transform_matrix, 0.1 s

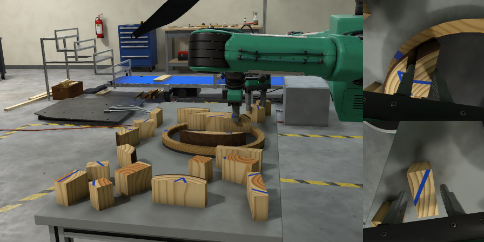R 403 -257 48, 1 0 -100, 76 65 1, 57. L 448 -39 65, 1 -28 -96, -8 96 -28, 30. Camera 243 1321 441, 28 -92 -27, -96 -28 -3
right matrix: -0.648 0.761 0.007 0.403 0.761 0.648 0.001 -0.257 -0.004 0.006 -1.000 0.048; gripper: 0.057
left matrix: -0.996 -0.084 0.014 0.448 -0.085 0.955 -0.283 -0.039 0.011 -0.283 -0.959 0.065; gripper: 0.030

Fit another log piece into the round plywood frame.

right matrix: -0.649 0.761 0.009 0.403 0.761 0.649 0.000 -0.257 -0.005 0.007 -1.000 0.048
left matrix: -0.996 -0.085 0.014 0.448 -0.085 0.955 -0.283 -0.042 0.010 -0.283 -0.959 0.061; gripper: 0.000
